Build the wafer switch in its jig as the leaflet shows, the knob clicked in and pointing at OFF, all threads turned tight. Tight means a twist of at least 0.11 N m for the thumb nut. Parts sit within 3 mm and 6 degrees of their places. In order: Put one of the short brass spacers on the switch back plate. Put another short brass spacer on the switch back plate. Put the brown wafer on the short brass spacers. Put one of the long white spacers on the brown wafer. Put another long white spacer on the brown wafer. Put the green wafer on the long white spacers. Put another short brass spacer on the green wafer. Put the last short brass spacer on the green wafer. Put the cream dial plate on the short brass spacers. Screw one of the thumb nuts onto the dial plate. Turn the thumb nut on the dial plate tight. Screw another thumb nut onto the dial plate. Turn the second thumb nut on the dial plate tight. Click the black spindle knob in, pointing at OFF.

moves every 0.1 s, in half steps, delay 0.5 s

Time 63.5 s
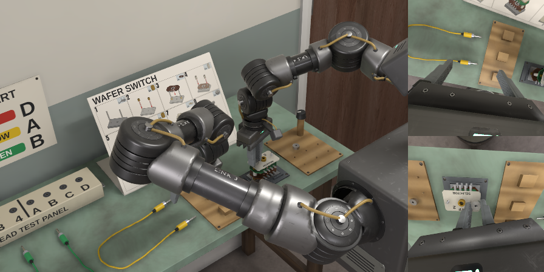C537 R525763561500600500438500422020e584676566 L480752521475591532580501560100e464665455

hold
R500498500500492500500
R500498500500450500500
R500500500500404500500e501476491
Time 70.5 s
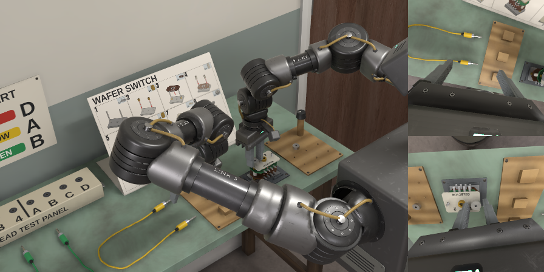C537 R525763561500600500431500427029e584678567 L480752521475591532580500560100e464665455

R500500500499368502500
R500500500500368500500
R500500500502368501500e499482490
R500498500502366501500e500490496
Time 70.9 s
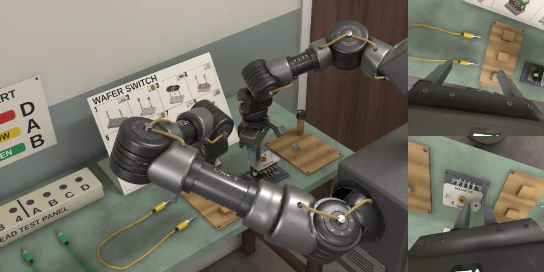C537 R525763561500600500466500406026e584674565 L480752521475591532580500560100e464665455

R502498501499368502500e502496501
R502500501500368500500e500500500
R500500500500370500500e498502499
R498500499500368500500e498500496
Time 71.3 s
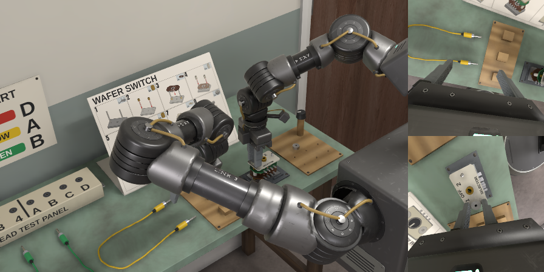C537 R525763561500600499551500414026e584669562 L480752521475591532580501560100e464665455

R500500500500366500500e499498497
R502498501499368502500e502498501
R500498500499368502500e501502503
R500500500500368500500e498502499
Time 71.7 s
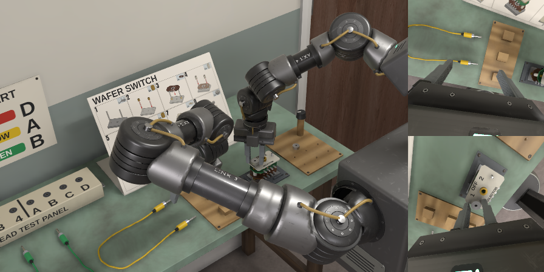C537 R525763561500600499597500476026e584667562 L480752521475591532580500560100e464665455

R500500500500366500500e499506502
R501500498500368500500e498502499
R500500500499368502500e501496498
R502500501500368500500e499494494
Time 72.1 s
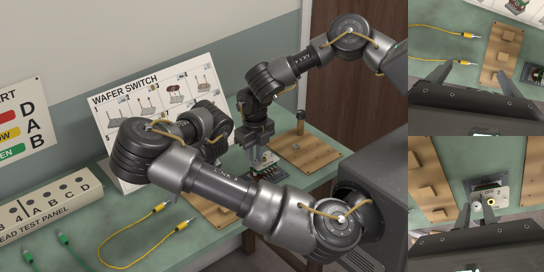C537 R525763561500600499580500561026e584667561 L480752521475591532580500560100e464665455

R502500501500368500500e500500500
R501498498500396500500
R500500500499440502500
R500500500500482500489
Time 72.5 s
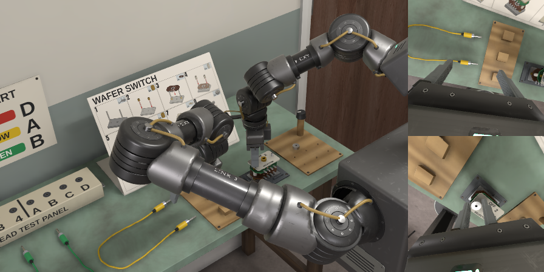C537 R525763561501600499492501600026e584668562 L480752521475591532580500560100e464665455

R502500501500498500500
hold
hold
hold
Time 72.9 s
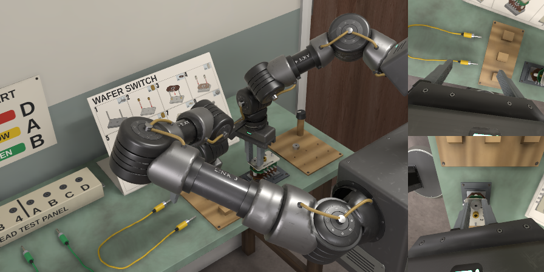C537 R525763561501600500420501560026e583667561 L480752521475591532580500560100e464665455

hold
R500500500500528500500
R500500500500574500500
R500500500500614500500
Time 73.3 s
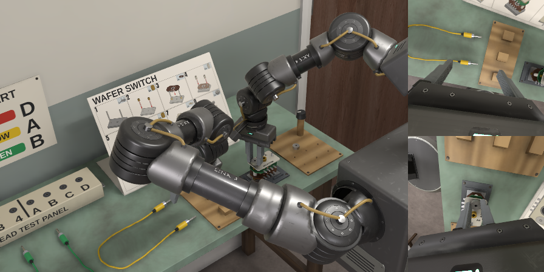C537 R525763561501600500415501553020e584667561 L480752521475591532580500560100e464665455

R500500500500630500500
R500500500500632500500
R500500500500632500500
R500500500500632500500e501520510
R500500500500632500500e501506503
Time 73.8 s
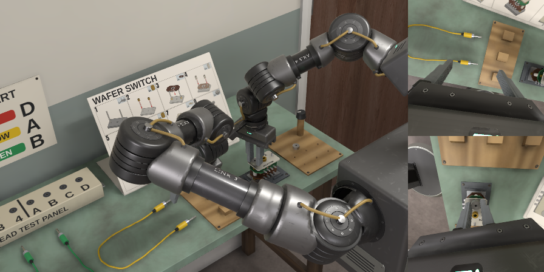C537 R525763561501600500428501569020e584668562 L480752521475591532580500560100e464665455

R500500500500632500500e500500500
R501500498500632500500e501504503
R500500500500632500500e502498501
R500500500500634500500e500500500
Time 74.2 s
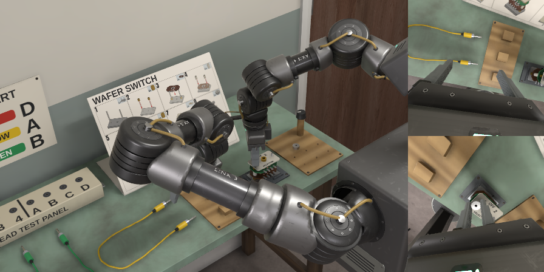C537 R525763561500600500509500600020e584675565 L480752521475591532580501560100e464665455

R500500500500632500500e500500500
R500500500500634500500e498500499
R500500500500634500500e498500499
R500500500500634500500e498500499
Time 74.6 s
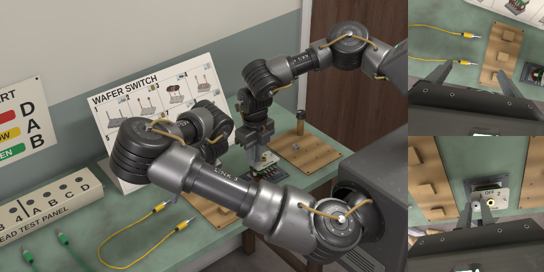C537 R525763561500600499576500565020e584676566 L480752521475591532580500560100e464665455

R500500500500634500500e498502499
R500500500500632500500e498502499
R500500500500634500500e500502500
R500500500500632500500e498502499
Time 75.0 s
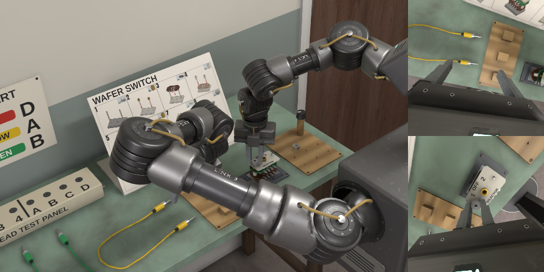C537 R525763561500600500598500482020e585675566 L480752521475591532580500560100e464665455

R500500500498632499500e500502500
R500500500500632500500
R500500500500606500500e500514504
R500500500500558500500
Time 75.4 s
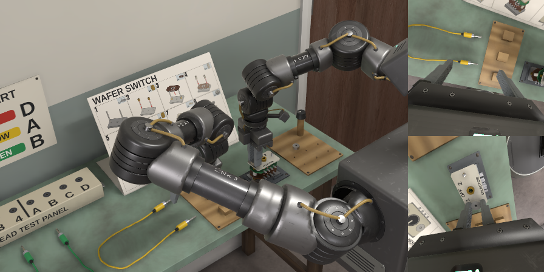C537 R525763561500600500536500407020e584676566 L480752521475591532580501560100e464665455

hold
hold
hold
R500500500500500500510
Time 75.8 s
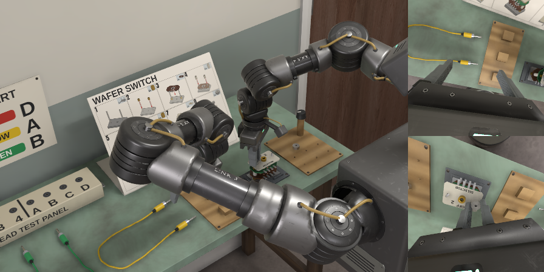C537 R525763561500600500450500414020e584677566 L480752521475591532580500560100e464665455

R500500500500500500507
hold
hold
R501500498500474500500
R501500498500426500500
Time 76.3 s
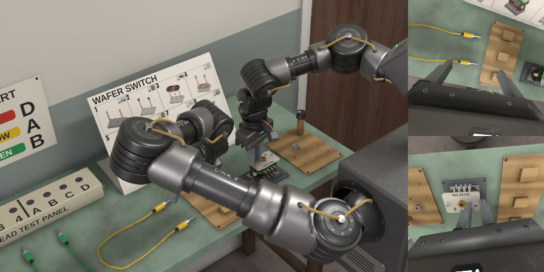C537 R525763561500600500429500429020e584678566 L480752521475591532580501560100e464665455

R500498500499386502500e503470492
R500498500499370502500
R502498501500366500500
R501500498500366500500
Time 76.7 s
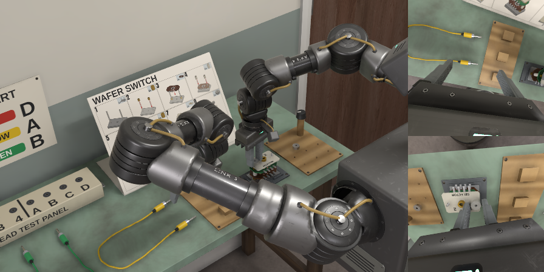C537 R525763561500600500429500429027e584678566 L480752521475591532580500560100e464665455

R500500500500368500500e499466480
R500500500500368500500e500474486
R502498501500370500500e500486493
R500500500499370502500e502498501
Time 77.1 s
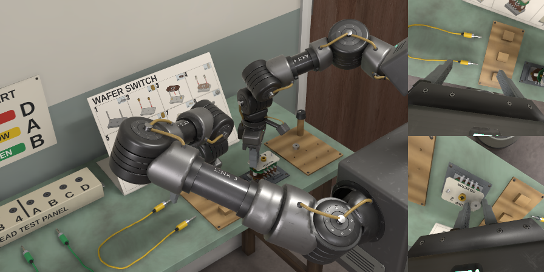C537 R525763561500600500485500401027e584673565 L480752521475591532580500560100e464665455

R499500502499368502500e502500501
R500500500500368500500e502502501
R500498500502368501500e500500500
R501500498502368501500e500500500
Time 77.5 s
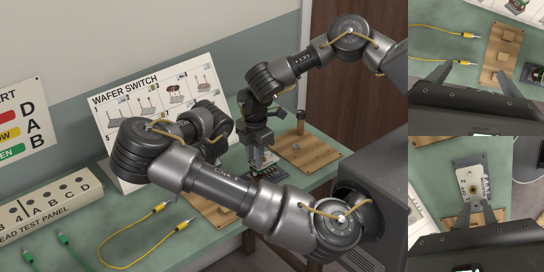C537 R525763561500600500569500428027e584668562 L480752521475591532580501560100e464665455

R502500501500368500500e502500501
R502500501500366500500e500500500
R500500500500368500500e498500499
R500500500500366500500e498502499
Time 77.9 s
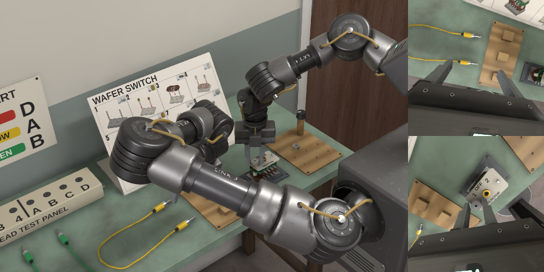C537 R525763561500600499600500497027e584668562 L480752521475591532580501560100e464665455

R500498500500368500500e500500500
R500500500500368500500e500502500
R500500500499366502500e500500500
R500500500500366500500e501498498
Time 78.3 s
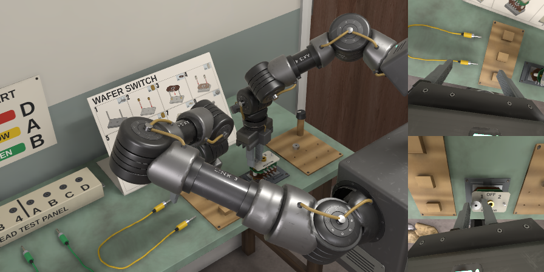C537 R525763561500600499556500583027e584668562 L480752521475591532580501560100e464665455

R502498501500394500500e500500500
R500498500500442500500
R500500500500482500489
R500500500500498500500
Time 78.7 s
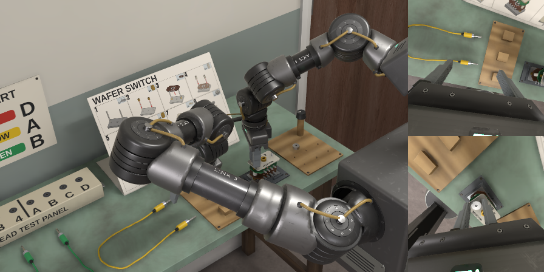C537 R525763561501600500482500598027e584668561 L480752521475591532580500560100e464665455

hold
hold
hold
hold
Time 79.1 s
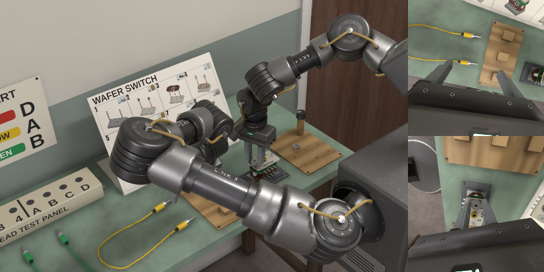C537 R525763561500600500417500556027e584668561 L480752521475591532580501560100e464665455

R500500500500528500500
R500500500500574500500
R500500500500614500500
R500500500500630500500
R500500500500632500500
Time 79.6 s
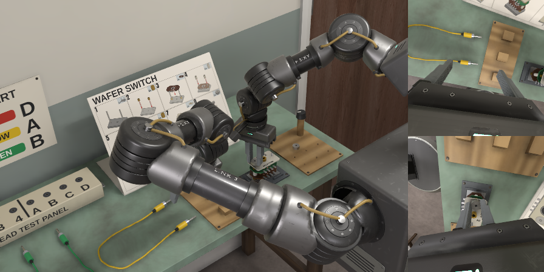C537 R525763561500600500415500553020e584668561 L480752521475591532580501560100e464665455

R501500498500634500500e503524514
R501500498500632500500e502514508
R500500500500632500500e502504504
R500500500500632500500e502500501
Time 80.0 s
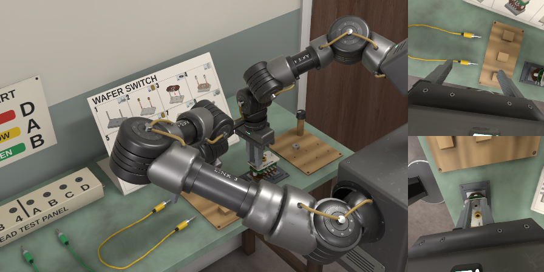C537 R525763561501600500445500583020e584671563 L480752521475591532580500560100e464665455

R500500500500630500500e502500501
R500500500500632500500e502504504
R500500500500632500500e502498501
R500500500500634500500e500498500
